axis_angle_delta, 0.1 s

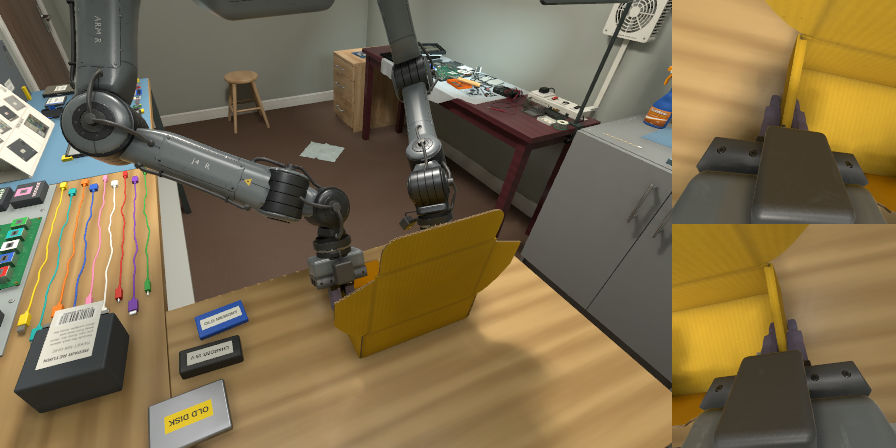R 519 -118 884, 53 -11 -84, -18 -98 2, 13. L 558 105 874, 53 -5 -84, -14 -99 -3, 14. Base. Camera 847 -342 1437, -66 40 -64, 53 85 0

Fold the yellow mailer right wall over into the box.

right position: 0.0 -0.4 -2.0; rotation: -0.79 -0.04 -0.62 2.0; gripper: 1.1
left position: -0.2 0.2 -1.2; rotation: 0.54 -0.81 0.22 0.9; gripper: 1.0
base: 0.0 0.0 0.0
